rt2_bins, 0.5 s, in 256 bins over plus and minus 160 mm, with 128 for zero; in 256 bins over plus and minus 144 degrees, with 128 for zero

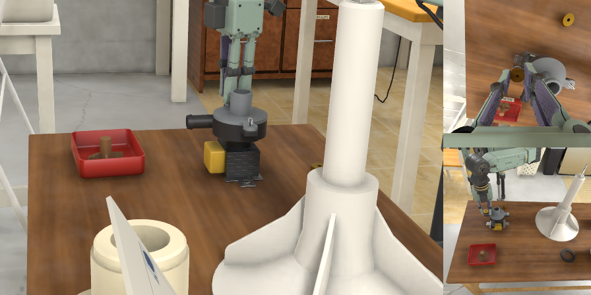R 688 -56 780, 0 0 -100, -4 100 0, 24. Camera 1212 951 1106, -42 -83 -35, -90 44 4

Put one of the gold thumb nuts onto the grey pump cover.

0 128 128 128 128 128 110 224
